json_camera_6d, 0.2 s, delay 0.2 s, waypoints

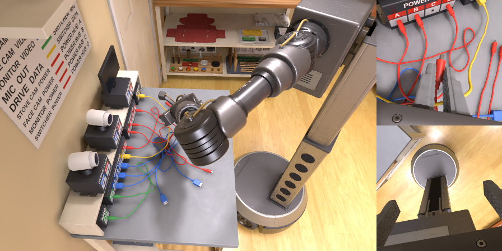R 349 -552 967, 1 63 78, 60 -63 50, 110. L -100 -36 1040, -50 14 86, 65 -60 47, 11. Base. Camera 924, -1 -63 -78
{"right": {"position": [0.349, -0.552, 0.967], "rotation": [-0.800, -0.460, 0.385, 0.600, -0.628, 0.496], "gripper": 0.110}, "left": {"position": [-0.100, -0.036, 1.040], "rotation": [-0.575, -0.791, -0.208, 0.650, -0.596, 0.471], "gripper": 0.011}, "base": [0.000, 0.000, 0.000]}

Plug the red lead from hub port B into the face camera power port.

{"right": {"position": [0.349, -0.552, 0.967], "rotation": [-0.800, -0.460, 0.385, 0.600, -0.627, 0.497], "gripper": 0.110}, "left": {"position": [-0.164, -0.016, 0.996], "rotation": [-0.718, -0.581, -0.384, 0.283, -0.747, 0.601], "gripper": 0.000}, "base": [0.000, 0.000, -0.001]}
